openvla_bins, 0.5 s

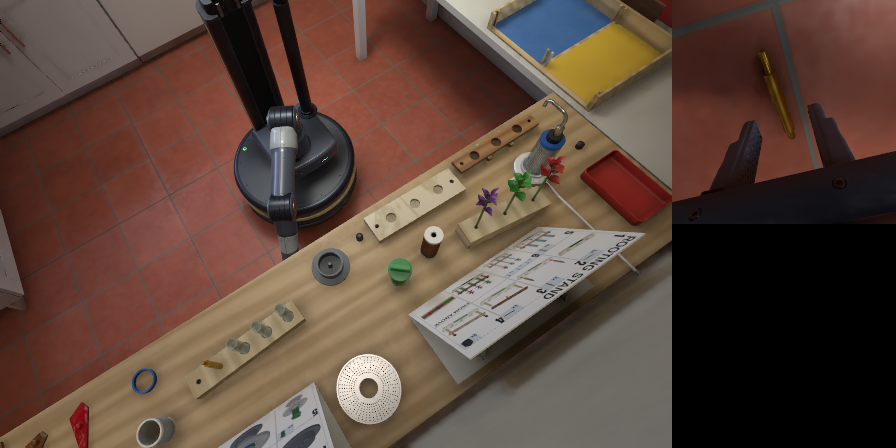R -110 307 1784, 24 29 93, -56 -74 38, 44. Base. Camera 1815, -10 -40 -91

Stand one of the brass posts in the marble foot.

128 140 144 128 129 130 73 128 128 128
